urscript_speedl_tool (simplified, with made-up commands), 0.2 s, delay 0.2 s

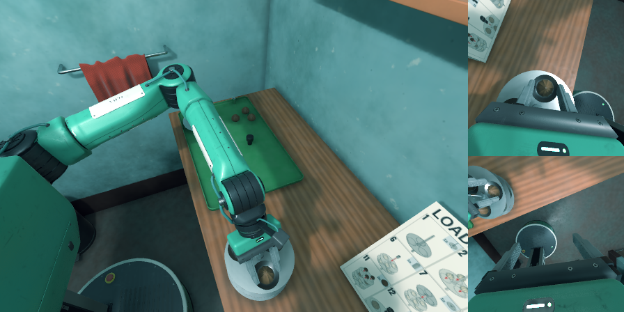R -61 404 -34, 0 100 0, 16 0 -99, 110. L 50 567 153, 24 85 -47, -89 0 -46, 47. Base. Camera 706, -3 74 67, 100 4 0

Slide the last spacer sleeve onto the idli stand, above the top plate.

right: speedl(in_tool([0.000, 0.000, 0.000, 0.00, 0.00, 0.00]), a=5)
right: rq_move(0)
left: speedl(in_tool([0.007, -0.033, -0.201, 0.33, 0.00, -0.55]), a=5)
left: rq_move(152)
set_base([0.000, 0.000, 0.00])
